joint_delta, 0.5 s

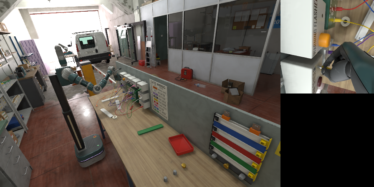R joints 45 24 -25 92 42 -90 150, 674 -102 1168, 61 68 -40, -5 -47 -88, 0, tips 16 39 124, 16 55 125, 6 43 74, -10 41 66, -21 39 60. Torso joints 887. Base. Camera 79 -1814 1763, 40 80 -44, 86 -49 -11

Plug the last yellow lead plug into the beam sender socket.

R499500500500500501500501t500494500i499504500m500500498r500500498l500501498 B500500500
